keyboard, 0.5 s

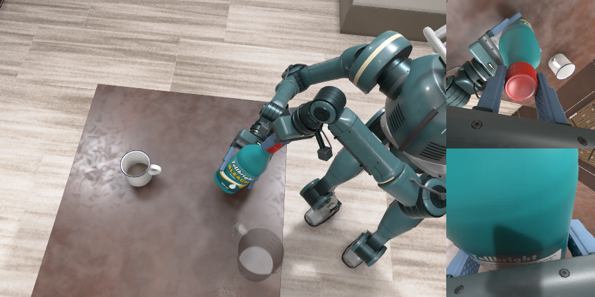R 67 1074 499, -50 24 -83, -83 -39 39, 82. L 147 910 509, -42 90 5, -85 -38 -36, 34. Camera 1197, 2 88 48, 100 -3 0

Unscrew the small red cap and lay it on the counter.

R> x9 L> d6 r10 s1 x34
